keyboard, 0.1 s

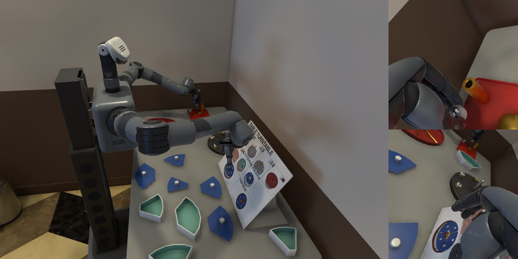R 158 661 873, 0 100 -1, -9 1 100, 96, tips 17 -13 122, 29 106 123, 6 107 125, -18 107 121. L 32 769 1697, 2 100 4, -48 4 -88, 14, tips 16 -28 124, 25 -59 126, 6 -59 125, -13 -40 60. Base. Camera 841, 1 51 86, 100 -2 0

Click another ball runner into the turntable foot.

L> d10 r12 s15 e1 x14 thumb 1 -1 0 ring 0 -1 -1
